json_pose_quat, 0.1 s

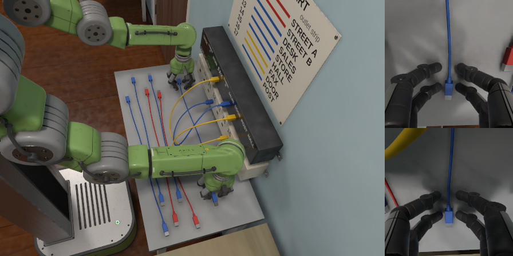R 503 -253 17, 0 0 -100, 100 -6 0, 21, tips 19 -19 147, 18 18 147, -18 18 147, -18 -18 146. L 522 222 17, 0 0 -100, -100 8 0, 21, tips 18 19 147, 18 -19 146, -18 -19 146, -18 19 147. Base. Camera 254 -530 925, 23 49 -84, 95 -29 10
{"right": {"position": [0.503, -0.253, 0.017], "rotation": [0.002, -0.729, -0.685, 0.001], "gripper": 0.021, "thumb": [0.019, -0.019, 0.147], "index": [0.018, 0.018, 0.147], "middle": [-0.018, 0.018, 0.147], "ring": [-0.018, -0.018, 0.146]}, "left": {"position": [0.522, 0.222, 0.017], "rotation": [0.002, 0.680, -0.734, 0.001], "gripper": 0.021, "thumb": [0.018, 0.019, 0.147], "index": [0.018, -0.019, 0.146], "middle": [-0.018, -0.019, 0.146], "ring": [-0.018, 0.019, 0.147]}, "base": [0.000, 0.000, 0.000]}

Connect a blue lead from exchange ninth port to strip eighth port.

{"right": {"position": [0.503, -0.254, 0.014], "rotation": [0.000, -0.729, -0.685, -0.001], "middle": [-0.018, 0.019, 0.147], "ring": [-0.018, -0.019, 0.146]}, "left": {"position": [0.522, 0.222, 0.014], "rotation": [0.000, 0.680, -0.734, 0.002], "gripper": 0.022, "index": [0.018, -0.019, 0.147], "middle": [-0.018, -0.019, 0.147]}}
